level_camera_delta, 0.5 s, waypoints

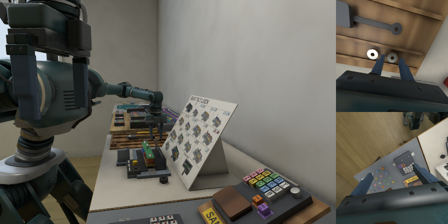R -157 35 304, 0 100 0, 9 0 100, 110. L -61 291 1086, 1 100 1, 98 -1 21, 39. Base. Camera 332, 0 15 99, 100 -1 0

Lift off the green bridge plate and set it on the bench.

R500500500 L496426432500499500507 B500500500
